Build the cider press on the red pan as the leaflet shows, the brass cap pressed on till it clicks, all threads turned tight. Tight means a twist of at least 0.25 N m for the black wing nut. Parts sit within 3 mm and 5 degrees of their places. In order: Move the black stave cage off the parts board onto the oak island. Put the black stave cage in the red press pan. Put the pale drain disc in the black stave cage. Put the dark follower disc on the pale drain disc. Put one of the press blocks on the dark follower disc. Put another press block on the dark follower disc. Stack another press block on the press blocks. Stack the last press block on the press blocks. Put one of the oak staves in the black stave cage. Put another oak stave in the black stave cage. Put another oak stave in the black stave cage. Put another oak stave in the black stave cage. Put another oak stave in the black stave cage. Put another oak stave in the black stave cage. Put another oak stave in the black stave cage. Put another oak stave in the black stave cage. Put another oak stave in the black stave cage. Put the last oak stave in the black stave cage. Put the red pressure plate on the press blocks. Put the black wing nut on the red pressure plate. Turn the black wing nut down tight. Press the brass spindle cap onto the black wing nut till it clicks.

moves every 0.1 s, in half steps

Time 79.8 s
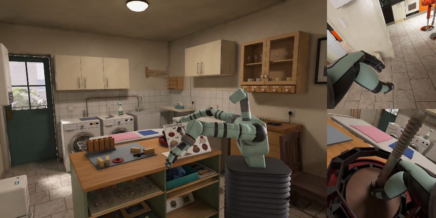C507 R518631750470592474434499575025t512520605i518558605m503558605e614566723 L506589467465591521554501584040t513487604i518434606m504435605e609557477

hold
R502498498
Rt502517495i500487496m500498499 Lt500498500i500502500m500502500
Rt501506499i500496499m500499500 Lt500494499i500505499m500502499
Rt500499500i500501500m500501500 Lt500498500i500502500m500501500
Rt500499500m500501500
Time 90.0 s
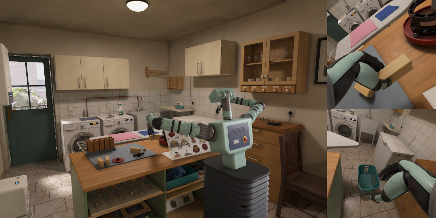C507 R639575755460592504510500600043t512511605i518567606m503567605e717551690 L475612683525597501555487417021t513478604i518444605m504444605e490565590

L563454576502494498500
L561456574504494500500
L559456574504496500500
L559456576502496498500
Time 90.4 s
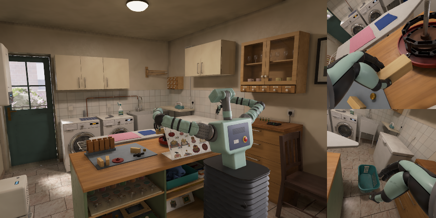C507 R639575755460592504510500600043t512511605i518567606m503567605e717551690 L488603701526597504558488420021t513478604i518444605m504444605e494562605

L559456576502494498500
L561454576504494500500
L561454574504494500500e551480579
L559456574502494500500e563478580
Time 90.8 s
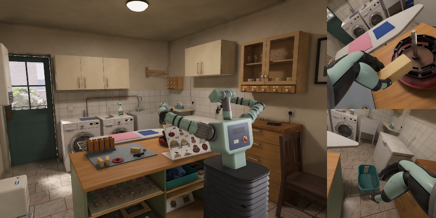C507 R639575755460592504510500600043t512511605i518567606m503567605e717551690 L502594718527596506562488422021t513478604i518444605m504444605e504558623

L559456574504494500500
R500496496 L559456574504494500500
L556464571
L545502558504496500500
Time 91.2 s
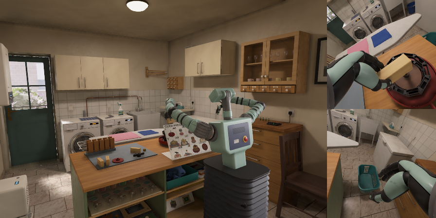C507 R640575755460592504510500600043t512511605i518567606m503567605e717550690 L515585736527596507564488424021t513478604i518444605m504444605e522555641

L532548538
L514580516502498500500
L500592500
L497580494
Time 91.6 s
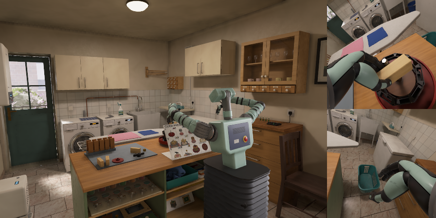C507 R640575755460592504510500600043t512511605i518567606m503567605e717550690 L519601742526596509566489425021t513478604i518444605m504444605e524563645

L499558494
L500528496
L502506496
hold
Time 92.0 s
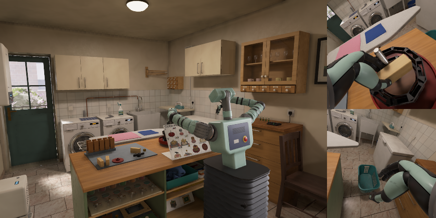C507 R640575755460592504510500600043t512511605i518567606m503567605e717551690 L519609742526596509566489425021t513478604i518444605m504444605e522567644

hold
hold
hold
R499496496 L499496494t502485496i499510497
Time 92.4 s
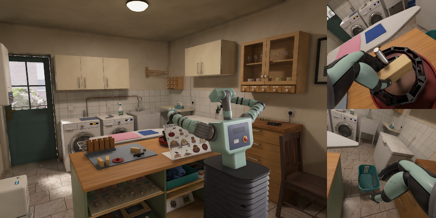C507 R640575755460592504510500600043t512511605i518567606m503567605e717550690 L519609741526596509566489425021t513478604i518444605m504444605e522567644

L499496492
L499496494
hold
hold
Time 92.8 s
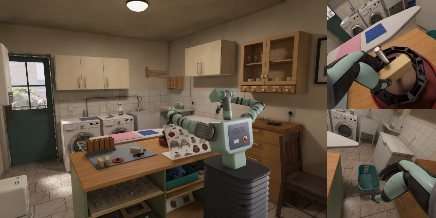C507 R640575755460592504510500600043t512511605i518567606m503567605e717550690 L519609741526596509566489425021t513478604i518444605m504444605e521567644

Le506494503
Le510482503
Le514476502
Le520470504
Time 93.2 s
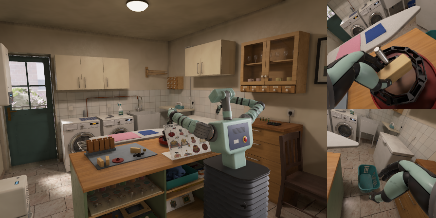C507 R639575755460592504510500600043t512511605i518567606m503567605e717551690 L519609741526596509566489425021t513478604i518444605m504444605e522563644

Le523470507
Le523476507
Le525478507
Le525482509
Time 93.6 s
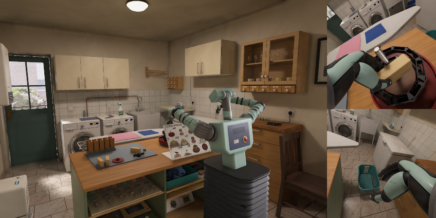C507 R640575755460592504510500600043t512511605i518567606m503567605e717551690 L519609741526596509565489425021t513478604i518444605m504444605e527556645

hold
hold
hold
L499496494500502498500
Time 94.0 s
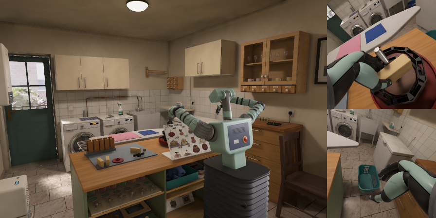C507 R639575755460592504510500600043t512511605i518567606m503567605e717551690 L519609741526596509566489425021t513478604i518444605m504444605e529554645

L500496496500506498500
L500498496
hold
hold
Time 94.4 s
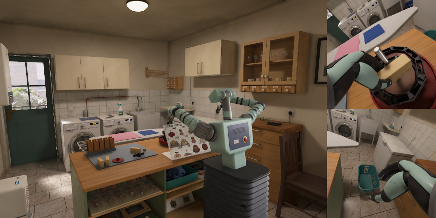C507 R640575755460592504510500600043t512511605i518567606m503567605e717551690 L519609741527596508563489424021t513478604i518444605m504444605e528555645

hold
hold
hold
L502496496
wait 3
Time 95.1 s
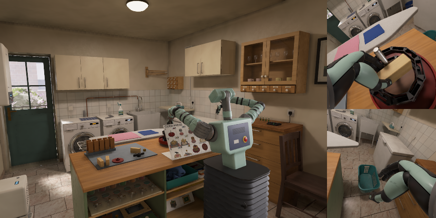C507 R640575755460592504510500600043t512511605i518567606m503567605e717551690 L519609741527596508563489424021t513478604i518444605m504444605e528555645

L499518496500502500500t500484495m500505498
L499542496
L499554496
L499558496
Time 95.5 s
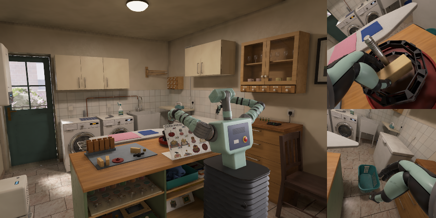C507 R639575755460592504510500600043t512511605i518567606m503567605e717551690 L519619741527596508563489423021t512478604i518444605m503444605e527559646

L500546496
L500530496
L501514494
hold
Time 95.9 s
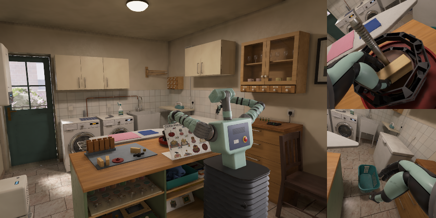C507 R640575755460592504510500600043t512511605i518567606m503567605e717551690 L519625741527596508563489423021t512478604i518444605m503444605e527563647

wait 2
Rt501503500i500497500m500497500 Lt501488497i500508498m500505499
Ri500498500m500499500 Lt500496499i500503499m500502499
Rt501508499i500494499m500497499 Lt500501500i500499500m500499500
Rt500501500i500498500m500499500 Lt500501500i500499500m500499500
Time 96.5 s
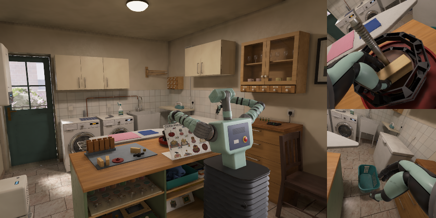C507 R640575755460592504510500600034t513516604i518563605m503565605e717551690 L519625741527596508563489423024t512480604i518443605m503443605e527563647

Rt500506499i500495499m500497500 Lt500501500i500498500m500498500
Rt500498500i500501500m500499500 Lt500502500i500498500m500497500
Li500498500m500498500
hold
R494496497502498500500 L500492496i500499500
R474498501504492497500 L500468496i500499500
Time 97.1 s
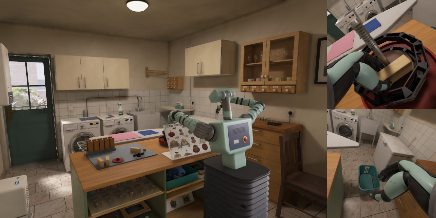C507 R638575755460592504508499600035t513515604i518563605m503563605e717551690 L519624741527596508563489423029t512482604i518440605m503440605e527562647

R449502508509484493500 L500440496m500499500
R426504513513476492500 L499422496
R409506515515472490500 L499412496
R405508514516470488500e427460535 L499412496
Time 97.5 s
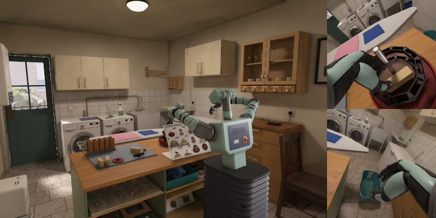C507 R621577759467594506489490599035t513515604i518563605m503563605e707544696 L519607741527596508563489423030t512482604i518440605m503439605e527556645

R405508516518470488500 L500410496
R405506516518470488500 L505410491
R407506517517470490500 L510416481
R405506516517470490500 L526434453
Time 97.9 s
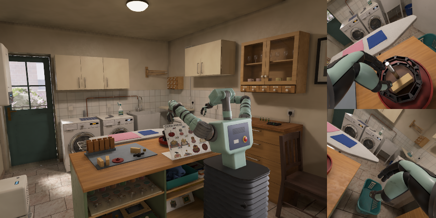C507 R601579764474596511465480592035t513515604i518563605m503563605e690538703 L521589739527596508563489423030t512482604i518440605m503439605e529549643

R405506514517470490500 L544458423
R406506512518470488500 L554468408
R405508514518470488500 L556470406e491428428
R405508516517470490500 L556470408
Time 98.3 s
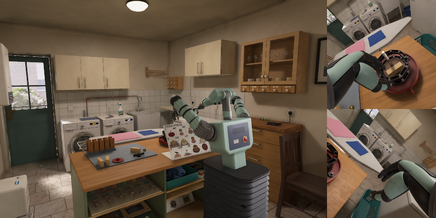C507 R580582768480597517443475578035t513515604i518563605m503563605e672539709 L532582720527596509563490423030t512482604i518440605m503439605e524530626

R407508519519470490500 L556472410
R407510519519470490500 L556472410
R407510519517470490500 L551474414
R409508517517470490500 L543478429e494482455
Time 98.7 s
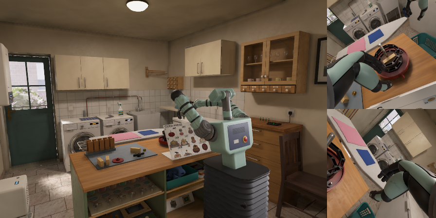C507 R559584772484596524425472560035t513515604i518563605m503563605e652546713 L544576702527596509563490423030t512482604i518440605m503439605e524519610

R411506515517472490500 L533482448e494492471
R428506515515476492500 L518490472e498496488
R448506510511482495500 Le498502502
R475502505506492497500
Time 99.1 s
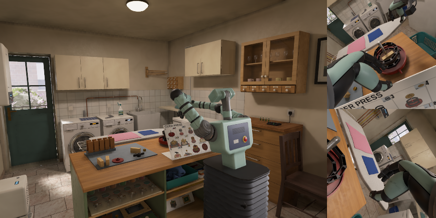C507 R545586775485594530414473544035t513515604i518563605m503563605e633557711 L547575697527596508563489423030t512482604i518440605m503439605e524518605

hold
hold
R504496497502500502500
L502498496
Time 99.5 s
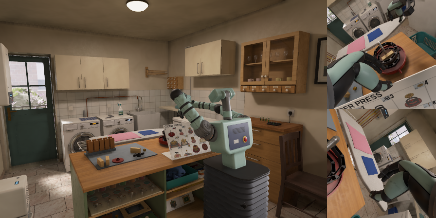C507 R545586776485594531414472544035t513515604i518563605m503563605e631558710 L547575697527596508563489423030t512482604i518440605m503439605e524518605

R502498496
hold
hold
hold
R505496495 L502496498
